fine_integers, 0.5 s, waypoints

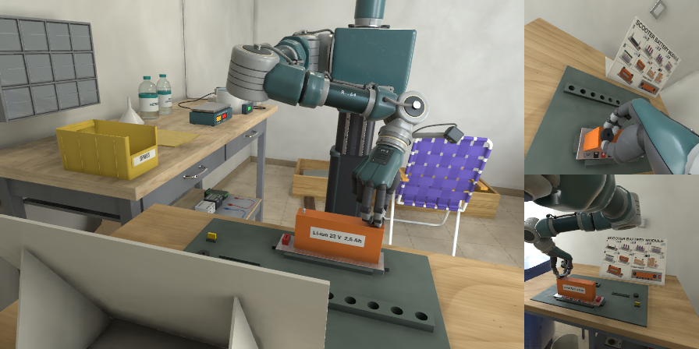R 432 74 935, 0 1 -100, 91 -40 0, 16, tips 15 29 125, 25 61 126, 6 59 125, -10 43 56, -22 42 51. Base. Camera 1102 28 1250, -90 -26 -35, -29 96 4
43234,7434,93482,-26272,-17101,-33,1628,1493,2895,12480,2472,6129,12601,595,5917,12488,-990,4329,5579,-2191,4191,5089,0,0,0

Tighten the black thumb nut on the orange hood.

43206,7558,93401,-29021,-12207,-6,229,1918,4543,12030,2269,5192,12286,571,5257,12205,-1000,4353,5556,-2080,4016,5164,14,-17,0
